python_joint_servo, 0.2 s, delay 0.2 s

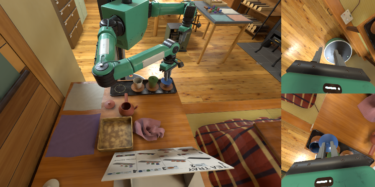R joints 83 56 -78 119 -98 95 -101, 525 -263 166, 12 -3 -99, -30 -95 0, 16. L joints 89 43 -76 122 96 -102 64, 468 160 219, -1 0 -100, -26 -97 0, 40. Torso joints 526. Base. Camera 672 -885 725, -31 57 -76, 86 50 2
right.servo_j([1.446, 0.981, -1.367, 2.074, -1.708, 1.663, -1.768])
right.gripper.move(0.016)
left.servo_j([1.547, 0.758, -1.330, 2.121, 1.677, -1.773, 1.110])
left.gripper.move(0.040)
torso.move(0.526)
base.move(0.000, 0.000, 0.000)

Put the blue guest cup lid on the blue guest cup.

right.servo_j([1.448, 0.842, -1.374, 2.084, -1.724, 1.683, -1.721])
right.gripper.move(0.010)
